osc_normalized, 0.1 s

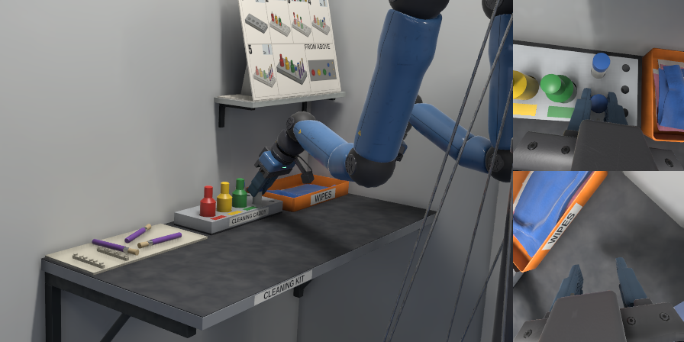R 428 -274 97, 42 0 -91, -52 -82 -24, 50. L 596 4 71, 59 -2 -80, -4 -100 0, 23. Base. Camera -567 1476 517, 61 -77 -21, -78 -63 5

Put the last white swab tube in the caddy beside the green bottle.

[0.000, 0.000, 0.000, 0.000, 0.000, 0.000, -0.06, 0.000, 0.000, 0.000, 0.000, 0.000, 0.000, 0.28, 0.000, 0.000, 0.000]
